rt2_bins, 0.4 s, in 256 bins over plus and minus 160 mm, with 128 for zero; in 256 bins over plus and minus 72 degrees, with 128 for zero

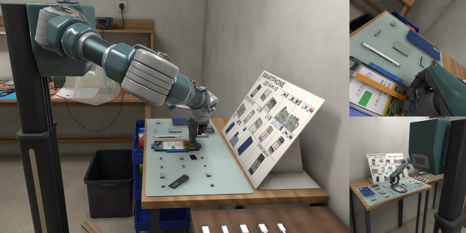R 459 -36 869, -5 2 -100, 9 100 2, 0, tips 17 37 107, 19 56 108, 6 44 68, -10 41 60, -21 40 55. Base. Camera 309 -979 1306, 9 94 -33, 100 -8 2

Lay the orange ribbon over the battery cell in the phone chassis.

0 121 123 124 128 128 128 255 128 128 128 128 128 128 128 128 128 128 128 128 128 128 128 128 128 128
